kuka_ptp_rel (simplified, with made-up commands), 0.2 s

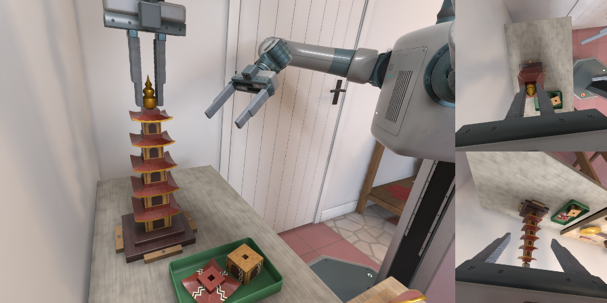R joints 98 20 -96 122 52 -52 62, 556 147 268, 41 65 -64, -84 54 0, 110. L joints -47 143 42 86 127 -73 164, 664 319 324, 5 -5 -100, -73 -69 0, 26. Torso joints 620. Base. Camera 403 718 396, 22 -91 -35, -96 -26 6

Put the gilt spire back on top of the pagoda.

R: PTP_REL {A1 -0.01, A2 -0.01, A3 -0.02, A4 -0.06, A5 0.03, A6 0.04, A7 -0.04}
L: PTP_REL {A1 0.05, A2 0.07, A3 0.03, A4 -0.24, A5 0.13, A6 -0.21, A7 -0.15}
L: GRIP(0.4)
